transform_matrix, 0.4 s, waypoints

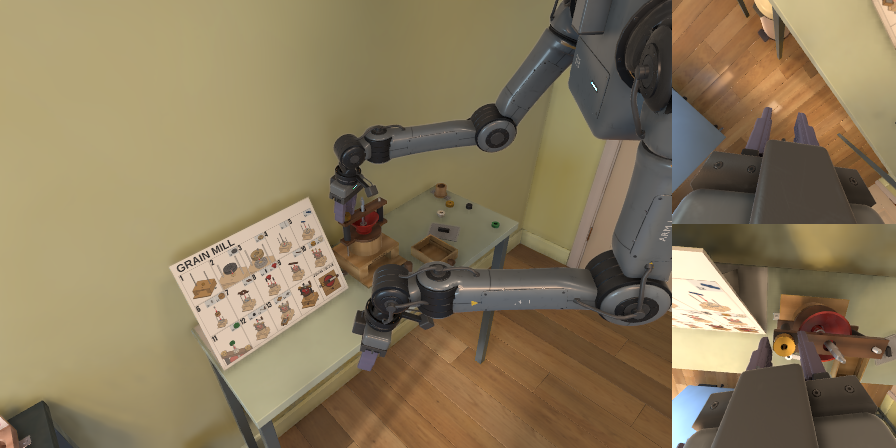R 580 -154 218, 16 -6 -99, -36 -93 0, 39. L 435 270 167, 26 2 -97, 6 -100 0, 34. Base. Camera 300 790 908, 25 -77 -59, -96 -25 -9
right matrix: 0.918 -0.364 0.156 0.580 -0.359 -0.932 -0.059 -0.154 0.167 -0.002 -0.986 0.218; gripper: 0.039
left matrix: 0.964 0.063 0.259 0.435 0.061 -0.998 0.017 0.270 0.259 -0.001 -0.966 0.167; gripper: 0.034
base: 0.000 0.000 0.000

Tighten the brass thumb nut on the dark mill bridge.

right matrix: 0.931 -0.364 0.006 0.579 -0.364 -0.931 -0.003 -0.153 0.007 0.001 -1.000 0.215
left matrix: 0.964 0.063 0.259 0.435 0.061 -0.998 0.017 0.270 0.259 0.000 -0.966 0.167
